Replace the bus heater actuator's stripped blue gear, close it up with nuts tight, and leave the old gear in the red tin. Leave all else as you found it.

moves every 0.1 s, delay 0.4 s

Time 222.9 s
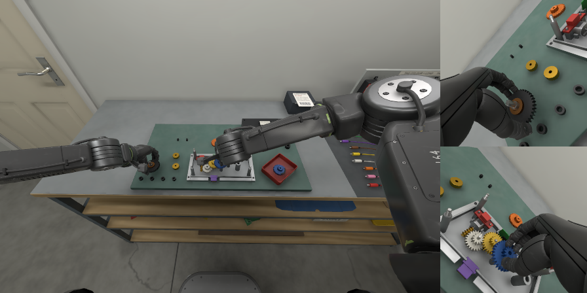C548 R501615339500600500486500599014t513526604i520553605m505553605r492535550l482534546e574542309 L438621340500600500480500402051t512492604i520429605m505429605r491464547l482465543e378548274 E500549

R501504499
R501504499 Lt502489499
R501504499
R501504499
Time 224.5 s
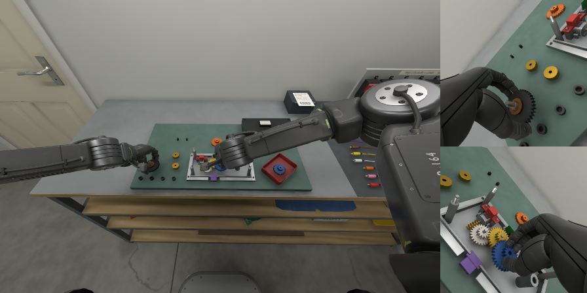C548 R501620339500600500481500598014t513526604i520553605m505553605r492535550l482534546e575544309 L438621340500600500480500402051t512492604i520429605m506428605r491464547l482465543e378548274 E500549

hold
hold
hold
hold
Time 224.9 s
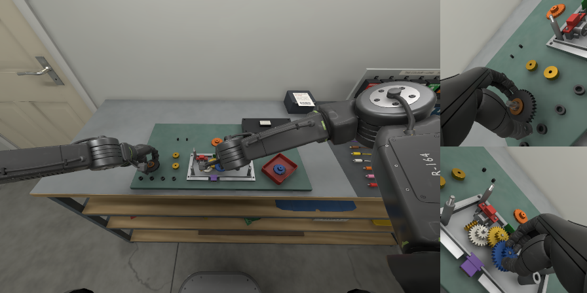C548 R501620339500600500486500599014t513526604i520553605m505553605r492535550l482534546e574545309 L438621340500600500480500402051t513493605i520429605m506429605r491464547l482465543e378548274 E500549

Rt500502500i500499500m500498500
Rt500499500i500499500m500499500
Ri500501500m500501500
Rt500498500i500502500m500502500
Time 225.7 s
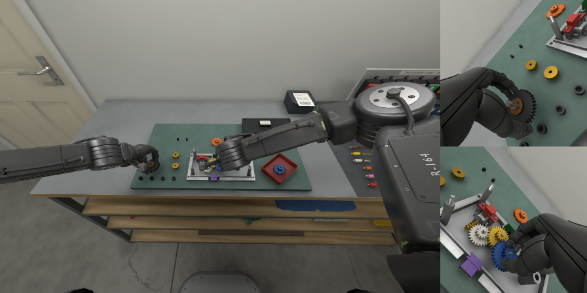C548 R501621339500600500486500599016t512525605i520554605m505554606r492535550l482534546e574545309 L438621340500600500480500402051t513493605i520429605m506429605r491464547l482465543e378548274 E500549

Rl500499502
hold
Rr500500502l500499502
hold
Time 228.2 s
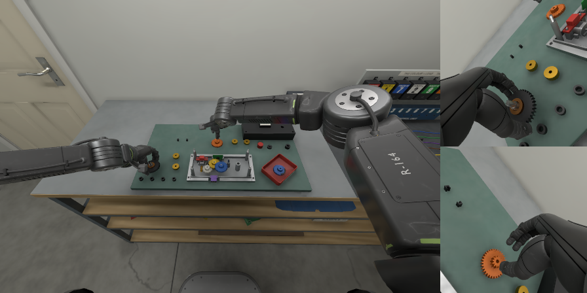C548 R496619375500600499476501597025t512520605i520558605m505558606r492534555l482533550e561548312 L438622340500600500480500402051t512492605i520429605m506428605r491464547l482465543e378548274 E500549

hold
R502508498
R503516498
R503521498
R503518498
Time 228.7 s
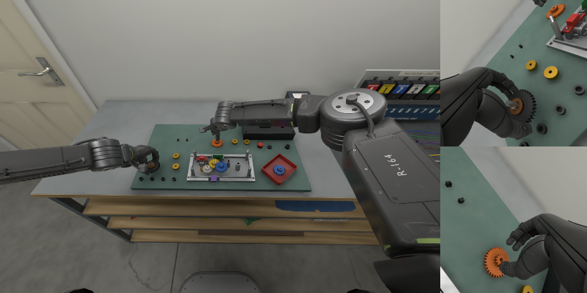C548 R496621375500600500476500597025t512520605i520558605m505558606r492534555l482533550e561550312 L438622340500600500480500402051t512492605i520429605m506428605r491464547l482465543e378548274 E500549

R502512498
hold
hold
Rt500503500i500497500m500497500
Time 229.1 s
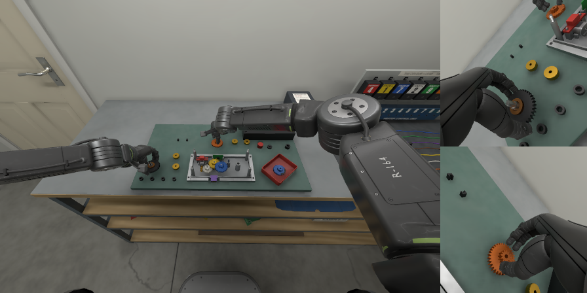C548 R497626375500600500476500597025t512520605i520558605m505558606r492534555l482533550e561552312 L438622340500600500480500402051t512492605i520429605m506428605r491464547l482465543e378548274 E500549

Rt500505500i500495500m500495500
Rt500505500m500495500
Rt501500500i500495500m500495500
Rt500499500i500495500m500500499
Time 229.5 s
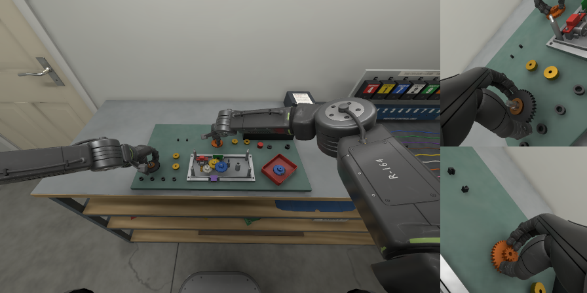C548 R497628375500600500476500597025t512520605i520558605m505557605r492534555l482533550e560554312 L438622340500600500480500402051t512492605i520429605m506428605r491464547l482465543e378548274 E500549

Ri500495500
Rm500501500
Rt500507499i499498499m500497500l500500499
Rt501508498m500496499r500500498l500500498
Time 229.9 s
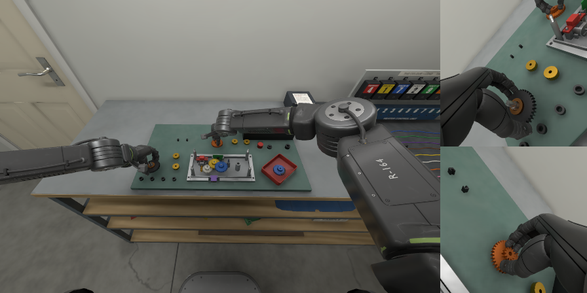C548 R497628375500600500476500597018t513521605i520552605m505553606r492534555l482533550e560554312 L438622340500600500480500402051t512492605i520429605m506428605r491464547l482465543e378548275 E500549

Ri499499499m500496499
Ri499497499m500497499r500500497l500500498
Rt500505499i500497499l500500498
Rr500500498
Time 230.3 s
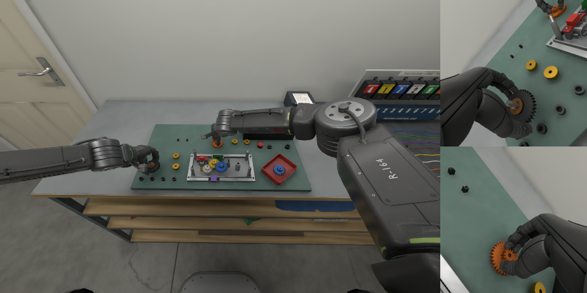C548 R497628375500600500476500597015t512523605i520550605m505552605r492534555l482533549e560554312 L438622340500600500480500402051t512492605i520429605m506428605r491464547l482465543e378548275 E500549

Rr500501498l500501498
hold
R501498499
R501494499
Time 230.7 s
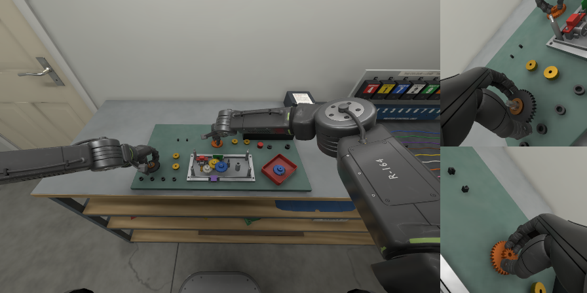C548 R497628375500600500476500597014t513524604i520550605m505551605r492534552l482533547e560554312 L438622340500600500480500402051t512492605i520429605m506428605r491464547l482465543e378548274 E500549

R501489499t500504499
R501484499
R501476499e502485501
R501464499500501500500e502478500
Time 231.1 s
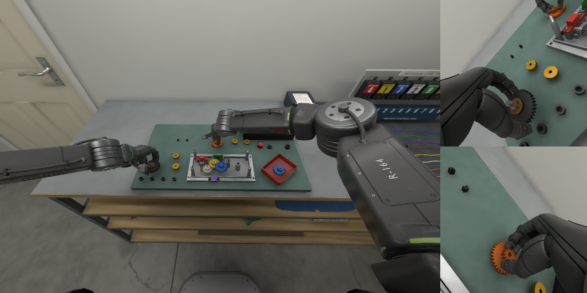C548 R497628375500600500476500597014t512524604i520550605m505551605r492535550l482534545e561554312 L438622340500600500480500402051t512492605i520429605m506428605r491464547l482465543e378548274 E500549

R502457495500502500500e505472499
R504454490500503500500e511473497 Lt500489499i500506500m499505500
R507461480500503500500e517475495
R512472469500503500500e523478493
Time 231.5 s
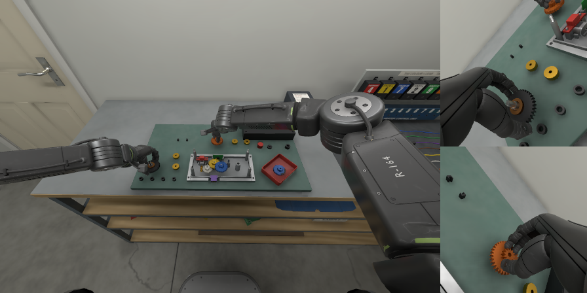C548 R497621375500600500476500597014t512523604i520550605m505551605r492535550l482534545e562549312 L438622340500600500480500402051t512492605i520429605m506428605r491464547l482465543e378548274 E500549

R516483459500503500500
R519491451500503500500t501505499i499497499
R520497448500503500500
R519501449e527493490
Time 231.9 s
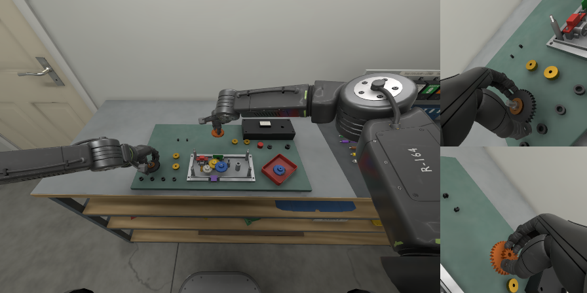C548 R498608371500600500479500598014t512523604i520550605m505551605r492535550l482534545e565542311 L438622340500600500480500402051t512492605i521428605m505428606r491464547l482465543e378548274 E500549

R516506456499502500500
R513512465499502500500
R509517477499502500500
R505519486499502500500
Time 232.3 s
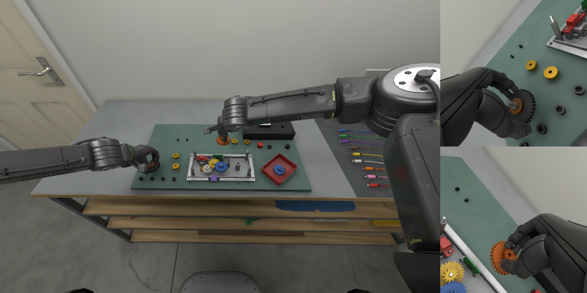C548 R504605353500600501482499598014t512523604i520550605m505551605r492535550l482534545e577536307 L438622340500600500480500402051t512492604i521428605m505428606r491464547l482465543e378548274 E500549

R502516493
R501510496
hold
hold
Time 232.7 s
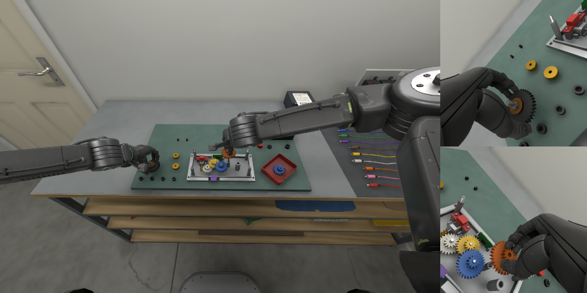C548 R507609345500600501484499599014t512523604i520550605m505551605r492535550l482534545e581537306 L438621340500600500480500402051t512492604i521428605m505428606r491464547l482465543e378548275 E500549

hold
hold
R501500500 Lt502489499i498507500
R501501502
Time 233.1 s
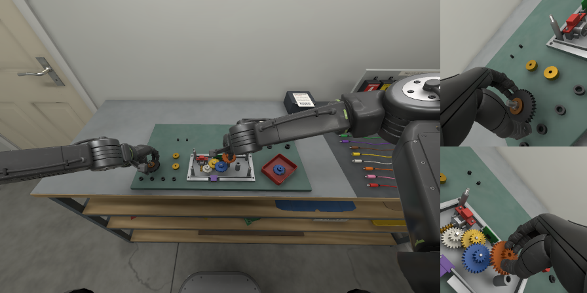C548 R507613344500600500485500599014t512523604i520550605m505551605r492535550l482534545e581540306 L438622340500600500480500402051t512492604i521428605m505428606r491464547l482465543e378548274 E500549

R501503502
R501504501
R501504500
R501504499
R501503499
R501504499
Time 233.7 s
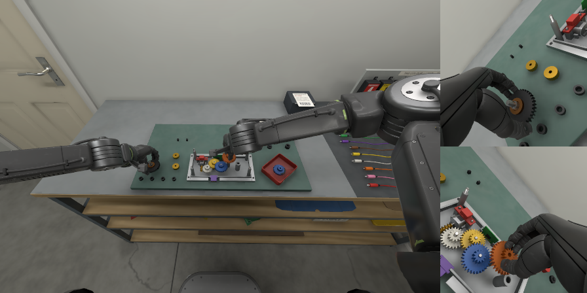C548 R507613344500600500485500599014t512523604i520550605m505551605r492535550l482534545e580540306 L438622340500600500480500402051t513492604i520428605m505429606r491464547l482465543e378548274 E500549

R500504499 Lt499489499m501505499
R500504499
R501504499
R501504499
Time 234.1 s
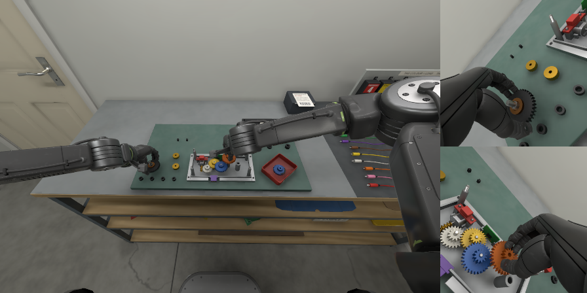C548 R508615344500600500485500599014t512523604i520550605m505551605r492535550l482534545e580541306 L438622340500600500480500402051t513492604i520428605m505429606r491464547l482465543e378548274 E500549

R501504499500499500500e498500501
R501503499500496500500
R501502499501493500500
R501502499501492500500
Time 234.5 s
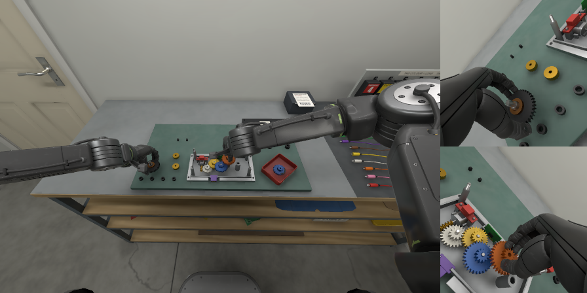C548 R507616344500600500485500599014t512523604i520550605m505551605r492535550l482534545e580543307 L438622340500600500480500402051t512492604i520429605m505429605r491464547l482465543e378548274 E500549

hold
R501502498500500501500t499504500i500498500l501500501
R501502498500505501500
R500499499500500500500t499505499
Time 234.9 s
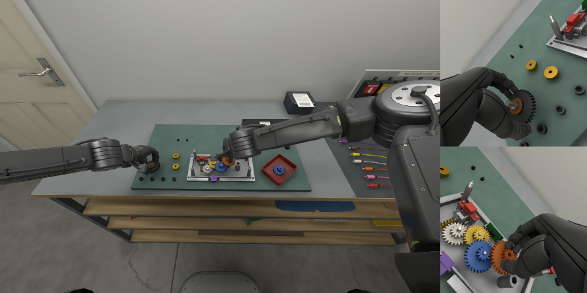C548 R507618345500600500480500598014t512523604i520550605m505551605r492535550l482534545e581543306 L438622340500600500480500402051t512492604i520429605m505429605r491464547l482465543e378548275 E500549

R500499499
Lt502489499
hold
hold
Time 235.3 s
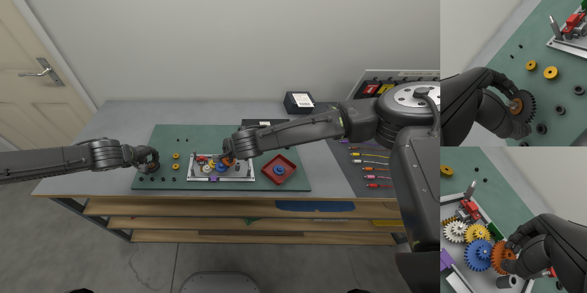C548 R508618345500600501479499598014t512524605i520550605m505551605r492535550l482534546e581544306 L438622340500600500480500402051t512492604i520429605m505429605r491464547l482465543e378548275 E500549

hold
Rt501504499i499497499l500500499
R500500498500506500500
R500500498500513500500
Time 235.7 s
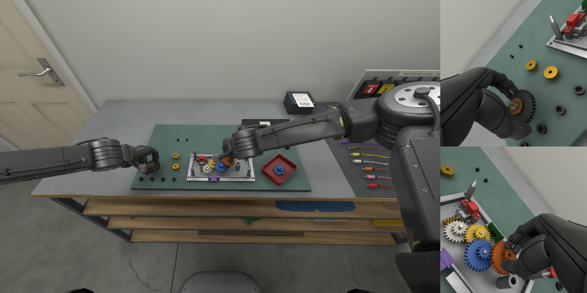C548 R507618345500600501478500597014t511524604i520550605m505551605r492535550l482534546e581543306 L438622340500600500480500402051t512492604i520429605m505429605r491464547l482465543e378548275 E500549

R500500498500515500500
R500501498500512500500
R500501499500505500500
R501499499500500500500t503505499m500497499 Lt500489499
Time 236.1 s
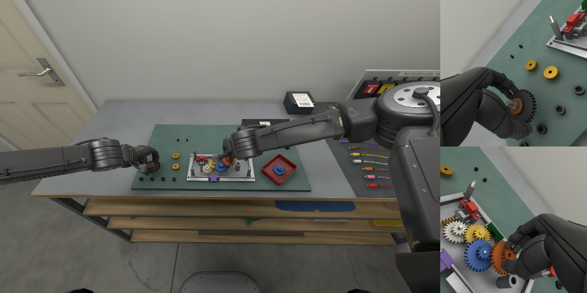C548 R507618344500600500483500599014t511523604i520550605m505551605r492535550l482534545e580544307 L438622340500600500480500402051t513492604i520429605m505429605r491464547l482465543e378548275 E500549

R501499499500497500500
R500499499500498500500
hold
hold
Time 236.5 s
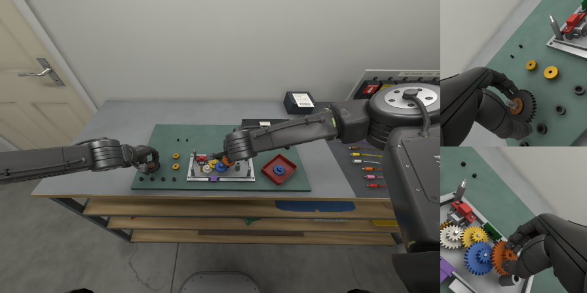C548 R507618344500600500493500600014t510524604i520550605m505551605r492535550l482534545e578545308 L438622340500600500480500402051t513492604i520429605m505429605r491464547l482465543e378548275 E500549

hold
hold
hold
R500500498500494500500
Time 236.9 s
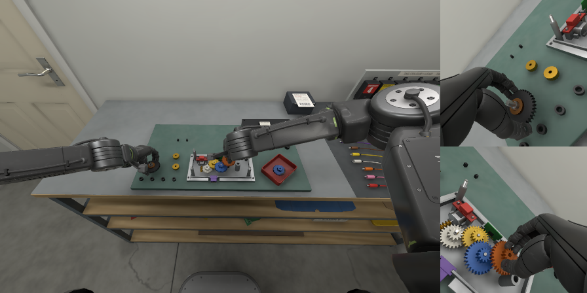C548 R507618344500600500491500600014t512523604i520550605m505551605r492535550l482534545e579545307 L438622340500600500480500402051t512492604i520429605m505429605r491464547l482465543e378548275 E500549

R500500498500487500500
R501500498500483500500
R501501498500483500500
R500502498500490500500
R500502498500500500500
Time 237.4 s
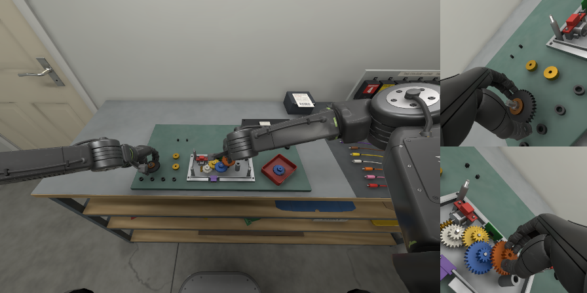C548 R507618344500600500487500599014t512524604i520550605m505551605r492535550l482534545e579545307 L438622340500600500480500402051t512492604i520429605m505429605r491464547l482465543e378548275 E500549

R501502499500508500500
R501502499500512500500t500504499l500500501e490502504
R501502499500511500500
R500502499 Lt499489499m501504499
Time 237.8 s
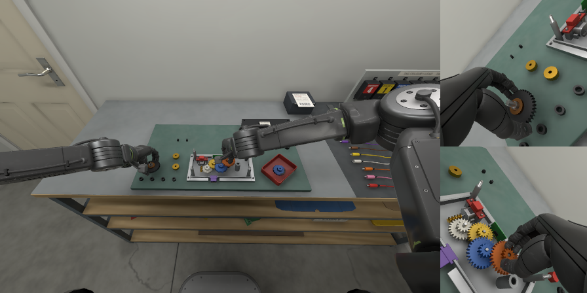C548 R507619344501600500471500596014t513524604i520550605m505551605r492535550l482534545e582544306 L438622340500600500480500402051t512492604i520429605m505429605r491464547l482465543e378548275 E500549

hold
hold
hold
Rt501503500i500498500m500499500
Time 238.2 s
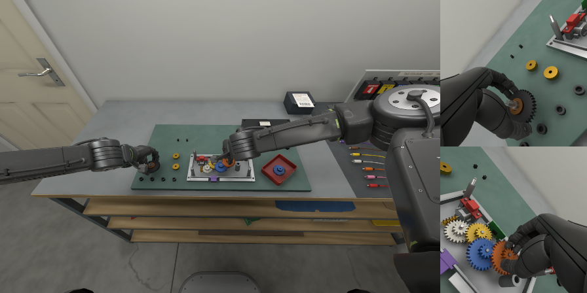C548 R507620344501600500483500599014t512524604i520550605m505551605r492535550l482534546e580545307 L438622340500600500480500402051t512492604i520429605m505429605r491464547l482465543e378548274 E500549

R501500499t500501500i500499500 Lt502489500
Rt500499500i500501500m500501500
Rt500499500i500502500m500501500
Rt500498500i500503500m500502500
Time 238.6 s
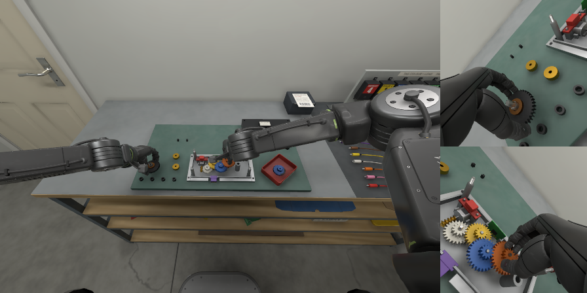C548 R507620344501600500484500599014t512523604i520550605m505551605r492535550l482534546e579545307 L438622340500600500480500402051t511492604i520429605m506428605r491464547l482465543e378548275 E500549

Rt500497500i500503500m500503500
Rt500495500i500505500m500505500
Rt500495500i500505500
Rm500502500
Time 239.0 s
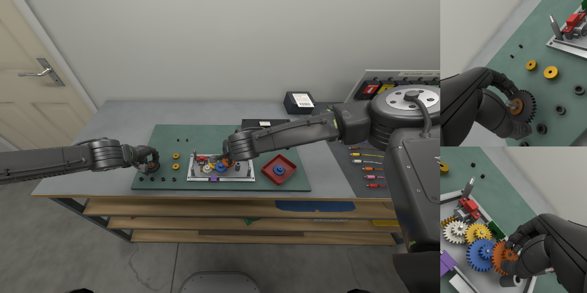C548 R507620344501600500484500599017t512522605i520551605m505552605r492535550l482534546e579545307 L438622340500600500480500402051t512492605i520429605m506428605r491464547l482465543e378548275 E500549

Rt500497500i500503500
hold
hold
R501497499t501501500i500502500m500501500r500500501l500500501 L501496499
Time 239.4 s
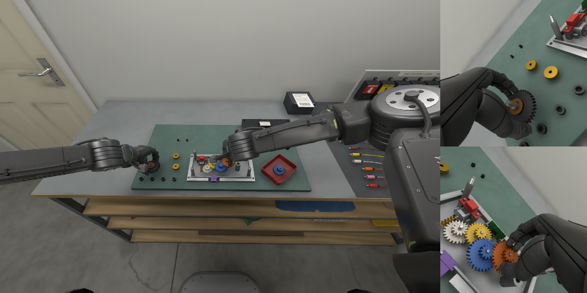C548 R507620344501600500484500599026t512518604i520556605m505557605r492535550l482534546e579545307 L438622340500600500480500402051t512492605i520429605m506428605r491464547l482465543e378548275 E500549

R501489499t501502500m500502500r500500502l500499502 L501485499
R502478498i500502500m500503500r500500503l500499502 L502472499
R507467498l501499502 L504461499
R515462497t500499500i500502500m500503500l501499502 L510456499
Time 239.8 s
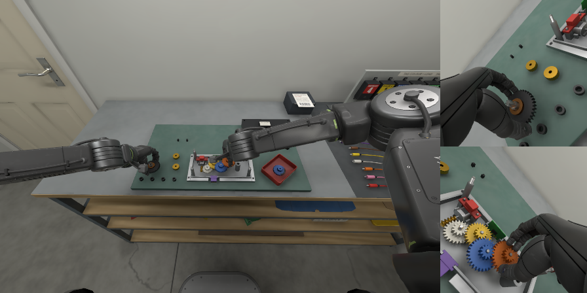C548 R507620344501600500484500599029t512516604i520558605m505557605r492535550l482534546e579545307 L438622340500600500480500402051t512492605i520429605m506428605r491464547l482465543e378548275 E500549

R529468496t500499500r500500502l500500501e530480483 L521461499
R544478495t500498500i500503500m500503500l500500501e539485476 L533471500e512484522
R559489494500501501500e550492468 L545483501e522485534
R569495494t500497500i500503500m500503500r500499501e557499459 L552492501t502488500m499505500e529487542
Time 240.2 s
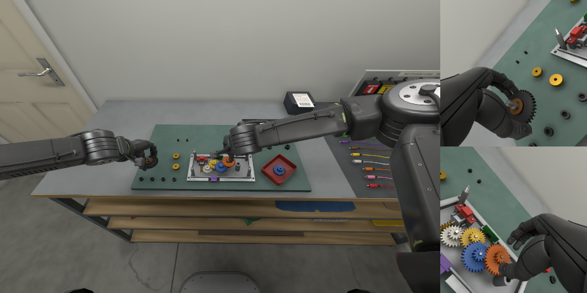C548 R508613344501600500484500599029t512518604i520560605m505560605r492535553l482533549e581542306 L439613340500600500480500402051t512492605i520429605m506428605r491464547l482465543e377546273 E500549

R575499493e558504451 L555496501e532490544
R576499492t500497500i500502500m500503500e555507446 L556498500e537493544
R575500491i500502500e550509443 L556499500e542495543
R570500492t500497500i500503500m500503500e542510444 L556500500e544496541
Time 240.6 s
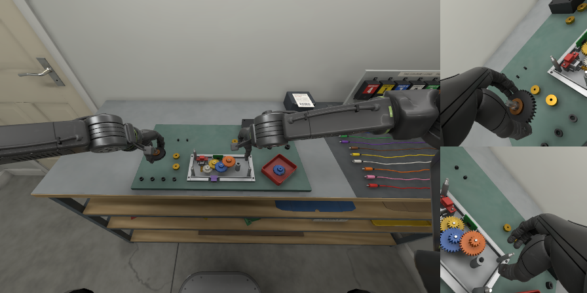C548 R523605343500600500485500599034t512516604i520563605m505563605r492535555l482533550e593537299 L450604340500600500480500402051t512492605i520429605m506428605r491464547l482465543e380541278 E500549

R560500493 L556499500
R548500494 L556500500
R534500496 L555499500
R521499497500501499500 L555499500e552501528
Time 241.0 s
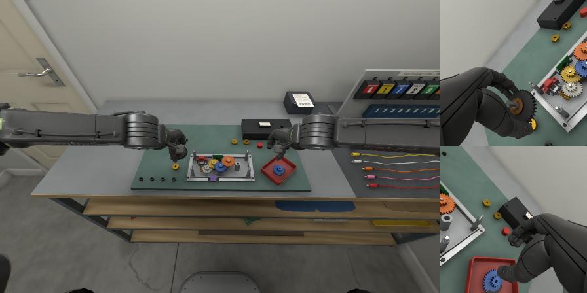C548 R548605340499600500485500599040t512513604i520565605m505566605r492534556l482533550e612538280 L468604340500600500480500402051t513492605i520429605m505429605r491464547l482465543e392538292 E500549

R510499498 L554499500t500489499i500506500e552500524
L554499500e554501521
L554500500e555498517
L551500500e554491512
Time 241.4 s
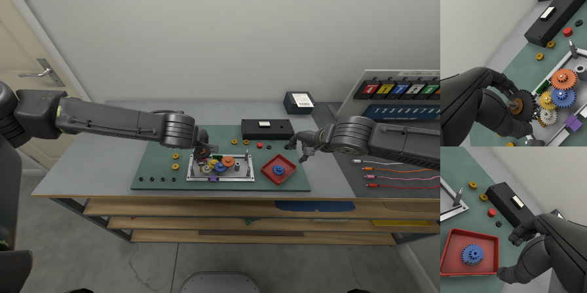C548 R564606338499600500485500599043t512511604i520567605m505568605r492534556l482533550e621542265 L487604341500600500480500402051t513492605i520429605m505429605r491464547l482465543e407538304 E500549

L542501500e545491507
R499499499 L530501499
L517501499
L507500499
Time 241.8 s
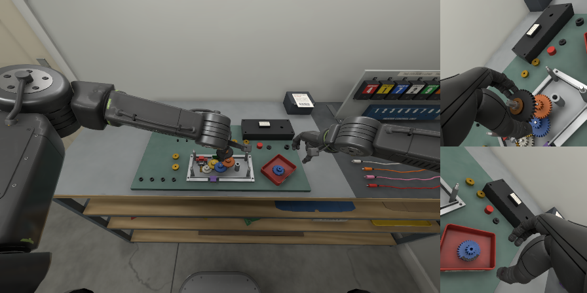C548 R566606338500600500486500599044t512511604i520567605m505568605r492534556l482533550e622543263 L508604341500600499480499402051t513492605i521429606m505429605r491464547l482465543e430537312 E500549

hold
hold
hold
hold
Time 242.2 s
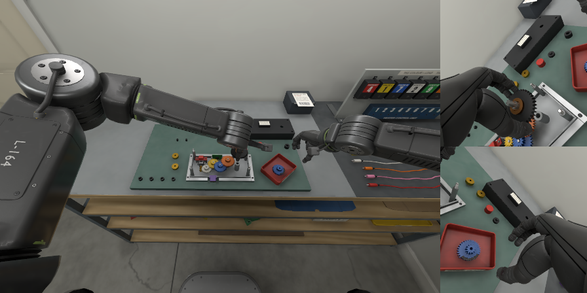C548 R565605338500600500486500599044t512511604i520567605m505568605r492534556l482533550e621543263 L515604341500600500480500402051t513492605i521429606m505429605r491464547l482465543e438535313 E500549

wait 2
R497499499 L497499499
L497500499
L497500499
hold
R499499499
